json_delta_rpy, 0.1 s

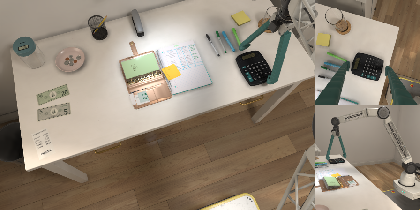R 851 -370 49, -1 0 -100, -99 -17 1, 190. Camera 373 283 1081, 38 -12 -92, -32 -95 -1

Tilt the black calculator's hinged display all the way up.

{"arm": {"position": {"x": 0.2, "y": 0.0, "z": 0.5}, "rotation": {"roll": 0.0, "pitch": 0.1, "yaw": -2.0}}}
